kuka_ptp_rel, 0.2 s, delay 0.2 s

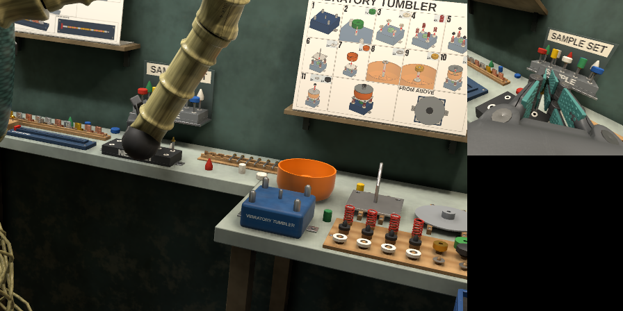R joints 108 17 19 131 -69 74 -27, 538 49 109, 40 92 -1, 92 -40 -1, 9. Torso joints 715. Camera -31 -1448 520, 47 83 -30, 88 -47 8

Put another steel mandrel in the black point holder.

PTP_REL {A1 -0.52, A2 -0.17, A3 0.05, A4 -0.40, A5 -0.04, A6 0.12, A7 -0.10}
GRIP(0.0)
